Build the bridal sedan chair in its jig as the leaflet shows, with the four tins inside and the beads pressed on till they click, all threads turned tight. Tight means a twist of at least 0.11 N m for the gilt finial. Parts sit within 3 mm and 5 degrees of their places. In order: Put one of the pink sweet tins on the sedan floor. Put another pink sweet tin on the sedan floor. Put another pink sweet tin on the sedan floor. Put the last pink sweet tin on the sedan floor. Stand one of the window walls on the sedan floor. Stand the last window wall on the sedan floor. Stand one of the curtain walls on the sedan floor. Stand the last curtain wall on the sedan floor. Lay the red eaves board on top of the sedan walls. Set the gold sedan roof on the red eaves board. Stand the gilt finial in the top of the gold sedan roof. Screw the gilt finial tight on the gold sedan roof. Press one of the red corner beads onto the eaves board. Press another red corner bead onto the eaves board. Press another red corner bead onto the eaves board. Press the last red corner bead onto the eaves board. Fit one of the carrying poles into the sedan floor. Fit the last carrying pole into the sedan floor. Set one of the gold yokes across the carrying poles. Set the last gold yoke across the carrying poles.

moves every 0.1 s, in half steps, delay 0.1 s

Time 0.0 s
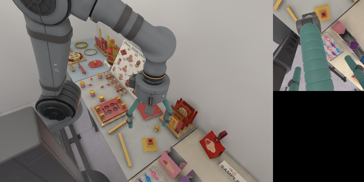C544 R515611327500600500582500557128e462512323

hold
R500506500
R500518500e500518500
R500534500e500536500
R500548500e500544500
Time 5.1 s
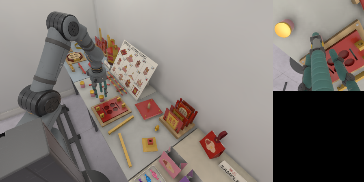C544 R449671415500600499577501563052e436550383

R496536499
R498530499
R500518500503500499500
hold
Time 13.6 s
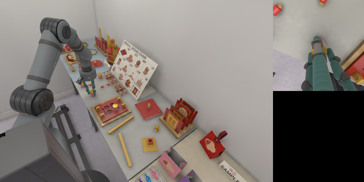C544 R430679427499600499594501533034e422558393

hold
hold
R504484495
R511468487
R531462466
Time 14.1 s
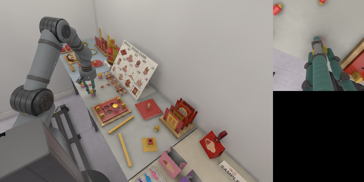C544 R431677426500600499594501533033e422557392

R549468447
R561474435
R566476428
R566476428
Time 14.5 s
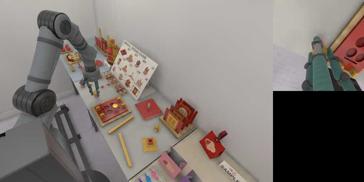C544 R441670415499600500594501533033e428549384

R564478427
R565478425
R567478426
R563482431
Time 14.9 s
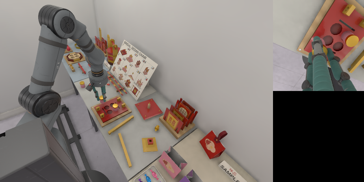C544 R455665399499600500594501533033e437542373

R556492439
R539516457
R523540476
R510546491
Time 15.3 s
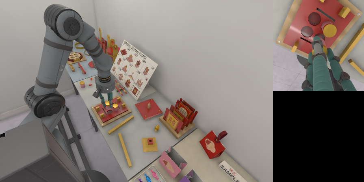C544 R465666387499600500594501533033e446540365

R503538499
R498522499501500498500
hold
R500500500
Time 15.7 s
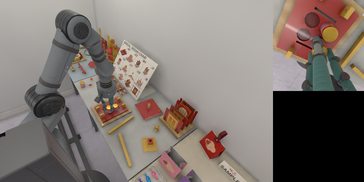C544 R466673387499600500594501533033e451544369

hold
hold
R500506500
R500512500
R499514502
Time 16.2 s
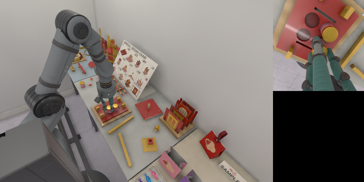C544 R466673387500600500594500533033e451545370

R499512502
hold
R500502500
hold
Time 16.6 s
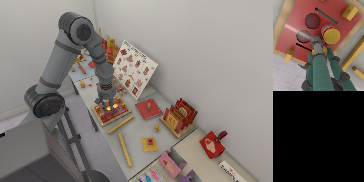C544 R466675387500600500594500533033e452546371

hold
R500500500500500500507
hold
hold
hold
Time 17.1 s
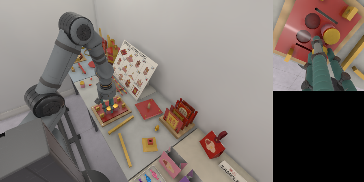C544 R466675387500600500594500533039e452546371

hold
hold
R500478500
R497458503500500500511
R488458511
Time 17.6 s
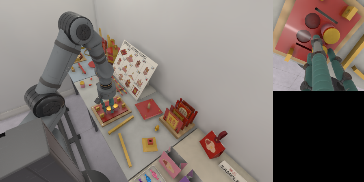C544 R466674387500600500594500533041e451545370

R480470520
R472480530498502499500
R465484539500504500500
R450486550500504500500
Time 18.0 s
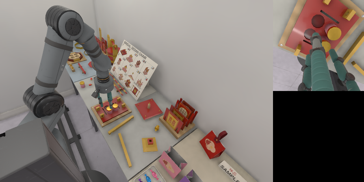C544 R462666391500600500595500532052e444541368

R437484565500506500500
R430486573500506500500
R426488576500506500500
R430492571501506503500
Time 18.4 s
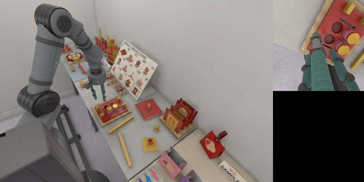C544 R450663404500600499596500529052e433542373

R439496563502504501500
R455498548502504501500
R466500535
R466500537502502501500
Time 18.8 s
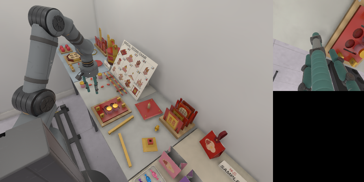C544 R437662417500600499597500525052e425545380

R456502546502504501500
R442504560500504500500
R432506571500504500500
R426510576502506501500
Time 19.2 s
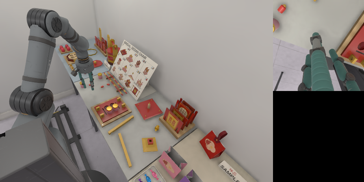C544 R427662427500600499597500522052e419549385

R426516576502506501500
R432520571502506501500
R439524565502504501500
R458528547502504501500
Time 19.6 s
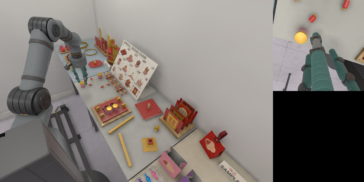C544 R412665443500600498598500518052e410559395

R476530525
R492518510
R499506504
hold
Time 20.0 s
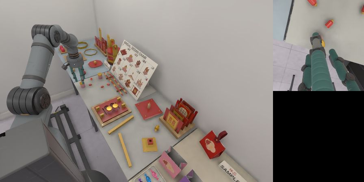C544 R406671450500600499599500516052e406567400

hold
R502516501
R502532501502498501500
R500538500
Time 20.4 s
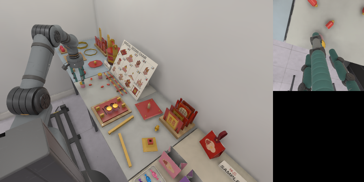C544 R406672450500600499599500516052e406567400

R500532500
R500518500
R500506500
hold
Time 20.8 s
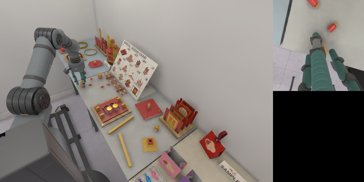C544 R406679450500600500599500517052e406571401

R500500500500500500479
hold
hold
hold
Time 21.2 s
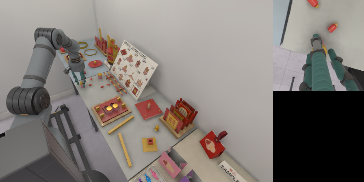C544 R406679450500600500599500517042e406571401

hold
hold
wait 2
R506480494500498500500
R517464483500494500500
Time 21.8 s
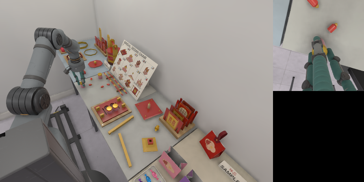C544 R406679450500600500599500517033e406571401

R539462461500486500500
R562474439498478499500
R577480426498474499500
R579482422498472499500
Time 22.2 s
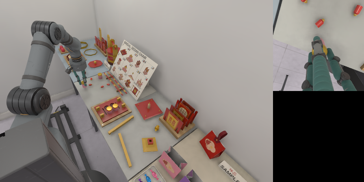C544 R414672442500600501596500527033e411561396

R579482420498472499500
R579482420498472499500
R579482420498470499500
R579482422496470499500
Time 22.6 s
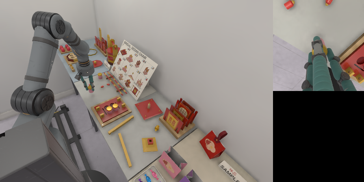C544 R430668425500600501589500546033e422550386

R579482422496472499500
R581482423498472499500
R578482424498472499500
R572488428498474499500
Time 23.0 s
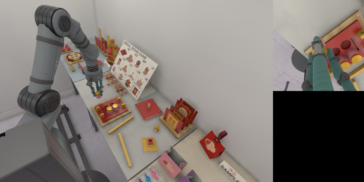C544 R447664408500600501576500564033e434543375

R554514445498480499500
R535538466498488499500
R516548485498494499500
R503544497
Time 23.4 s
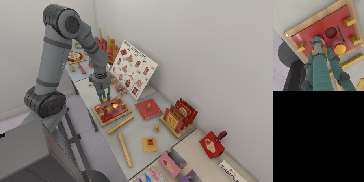C544 R460666396500600500566500575033e444542371

R500526500
R500508500
hold
hold
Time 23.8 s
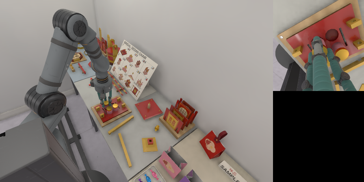C544 R460672396500600500565500576033e446545374

R500506500
R498512499
R497514501
R499512502
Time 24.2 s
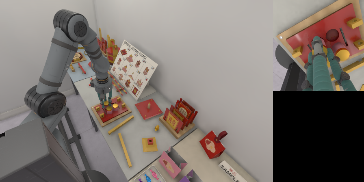C544 R460674395500600500565500576033e447546375

hold
hold
R501500498
hold
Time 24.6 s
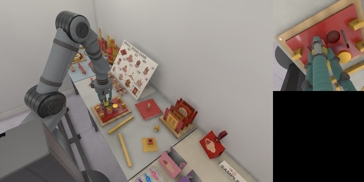C544 R460675396500600500565500576033e447547376

R500500500498500499510
R500500500498500499507
hold
hold
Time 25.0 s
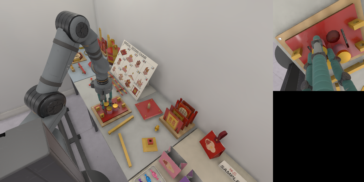C544 R460675396500600499565501576040e447547376

hold
hold
R500486500
R500468500502500501500
R500454500
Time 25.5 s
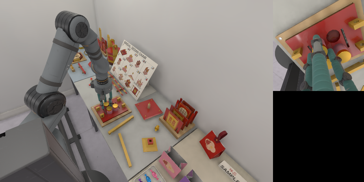C544 R460674396500600499565501576041e447546376

R500452500
R499460502
R499470502
R500484500
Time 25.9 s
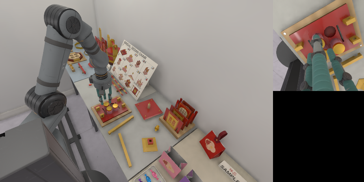C544 R460665396500600500565500576041e443541369

hold
hold
hold
B503500500
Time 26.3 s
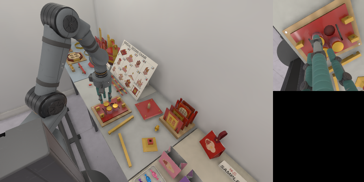C544 R460663396500600500565500576041e442540368

B510500500
B522500500
B534500501
B545500501
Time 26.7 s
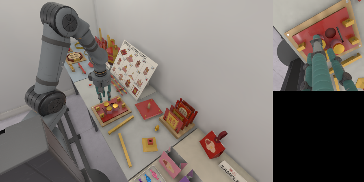C544 R458663399500600500565500576041e440540372

B553500501
B559499501
B563499501
B566500501
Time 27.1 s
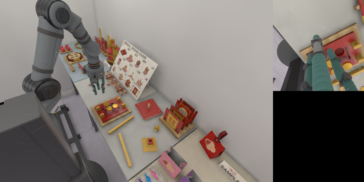C544 R445663417500600500565500576041e427540390

R500500500 B567500501
B565499501
B560499500
B554500500
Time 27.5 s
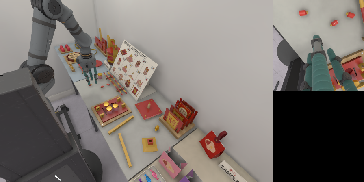C544 R428663441500600500565500576041e411540413

B546500501
B536499501
B526500501
B514500500
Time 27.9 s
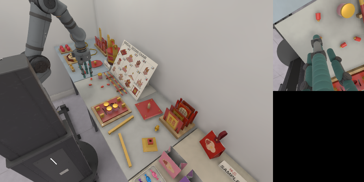C544 R416663458500600500565500576041e399540430

hold
hold
hold
hold
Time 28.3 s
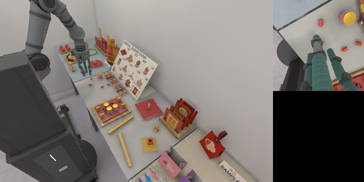C544 R415663461500600500565500576041e397540433

hold
hold
hold
R509502510500508500511
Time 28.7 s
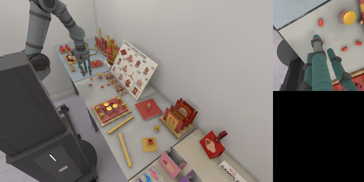C544 R415663461500600500565500576041e398540433

R522506521500518500500
R537510532500528500500
R543512539500534500500
R546512544500536500500
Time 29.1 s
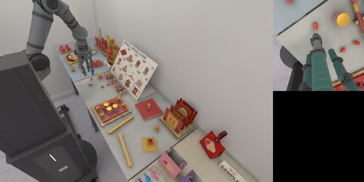C544 R419664465500600500573500568051e400542436

R548512545500538500500
R547512542500538500500
R543512539503534499500
R532518530503524499500
